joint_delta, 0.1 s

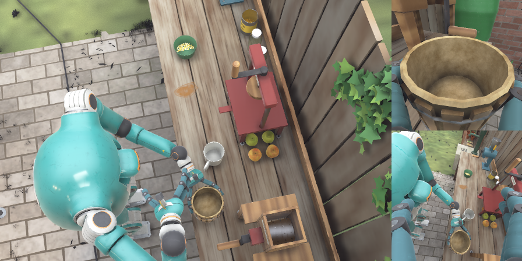R joints 76 69 8 108 136 -94 66, 295 -177 652, 2 85 -52, 95 14 28, 126, tips 0 -75 146, 12 74 147, -12 74 147. L joints 26 4 -31 93 -121 41 -138, 435 -162 143, 32 -91 -26, -94 -33 -1, 126, tips 0 75 145, 12 -72 146, -12 -71 147. Torso joints 473. Camera 340 -515 2024, 6 34 -94, 98 -20 -1

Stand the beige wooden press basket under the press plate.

R503501499500500500501500 L473502538604410547601488t500474507i500521505m500519504
